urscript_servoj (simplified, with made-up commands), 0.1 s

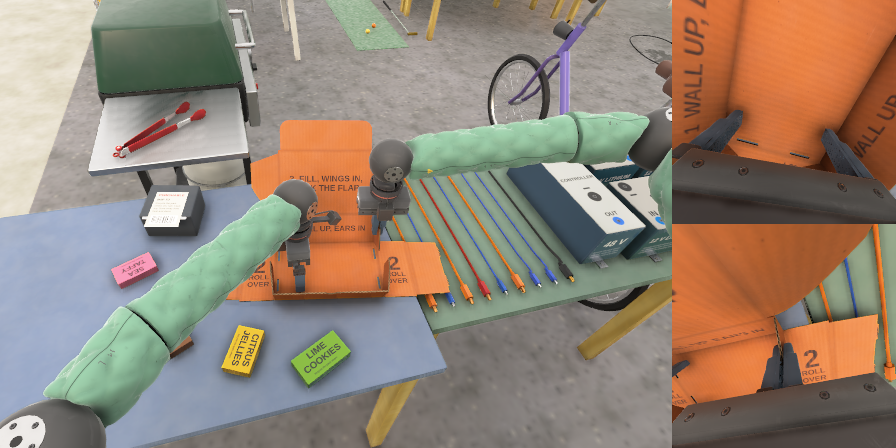R joints 101 46 -106 105 -86 79 -92, 774 -211 65, 0 0 -100, -51 -86 0, 2. L joints 87 25 -93 92 87 -86 -48, 812 -12 20, 0 0 -100, -90 43 0, 110. Torso joints 531. Base. Camera 351 241 759, 53 -41 -75, -57 -82 5
right: servoj([1.7603, 0.7982, -1.8582, 1.8297, -1.4928, 1.3854, -1.5999])
right: rq_move(250)
left: servoj([1.5193, 0.4300, -1.6203, 1.6002, 1.5159, -1.4991, -0.8455])
left: rq_move(0)
set_torso([0.531])
set_base([0.000, 0.000, 0.0000])

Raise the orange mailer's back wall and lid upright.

right: servoj([1.7848, 0.7977, -1.8968, 1.9253, -1.6678, 1.3655, -1.4749])
right: rq_move(255)
left: servoj([1.5740, 0.4337, -1.5897, 1.6115, 1.5652, -1.5489, -0.8338])
set_base([0.000, 0.000, 0.0005])
